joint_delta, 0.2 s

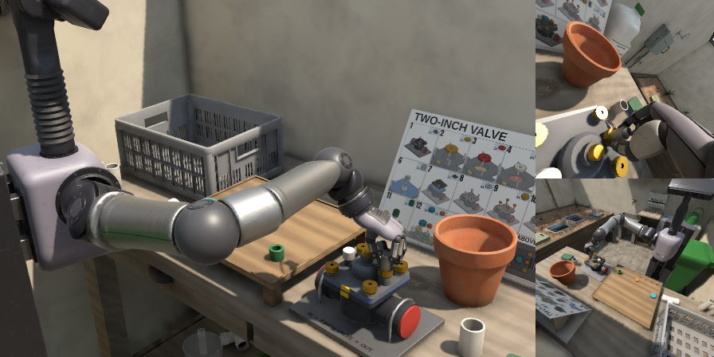R joints 147 74 35 103 67 80 -99, 488 -413 147, 0 1 -100, 57 -82 -1, 4, tips 12 28 104, 14 53 105, 6 36 58, -8 34 53. Torso joints 772. Base. Camera -179 -1133 768, 47 78 -42, 85 -53 -4

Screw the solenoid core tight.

R394350527383604637821496t503512496i501489496m500500497r500500498 B500500500
